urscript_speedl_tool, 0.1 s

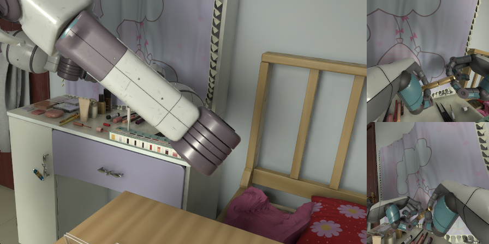R -137 337 1390, -51 50 70, 39 -59 71, 4, tips 24 39 134, 27 73 136, 9 54 93. L -171 381 1436, 76 63 -14, -45 36 -82, 3, tips 24 -41 133, 27 -73 135, 9 -56 79. Base. Camera 551, 3 33 94, 100 -8 0

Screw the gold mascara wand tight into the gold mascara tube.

speedl(in_tool([0.001, -0.004, 0.006, 0.10, -0.06, 0.67]), a=5) # right
rq_move(255) # right
set_thumb([0.002, 0.027, -0.010]) # right
set_index([0.011, -0.035, -0.012]) # right
set_middle([0.000, 0.000, 0.000]) # right
speedl(in_tool([0.000, 0.000, 0.000, 0.00, 0.00, 0.00]), a=5) # left
rq_move(255) # left
set_thumb([0.000, 0.000, 0.000]) # left
set_index([0.000, 0.000, 0.000]) # left
set_middle([0.000, 0.000, 0.000]) # left
set_base([0.000, 0.000, 0.00])
